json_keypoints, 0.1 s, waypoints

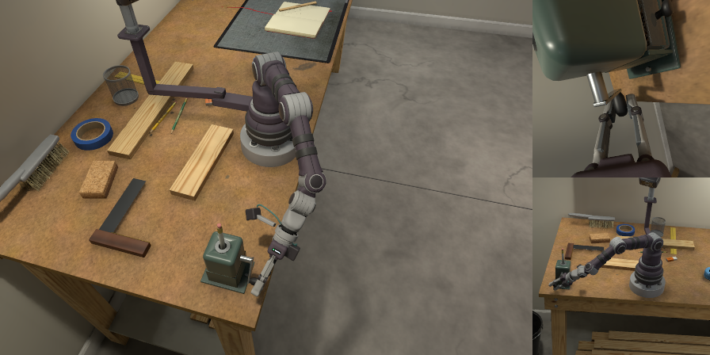R 429 97 944, 68 -28 -68, -71 0 -70, 17. Camera 714 209 1646, -61 -19 -77, -28 96 -2
{"arm": {"points": [347.8, 130.1, 1025.4, 442.0, 96.6, 956.5, 415.9, 96.6, 930.6]}}

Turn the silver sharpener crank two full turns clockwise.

{"arm": {"points": [365.3, 129.7, 1049.6, 458.9, 96.4, 980.1, 433.9, 96.2, 955.3]}}
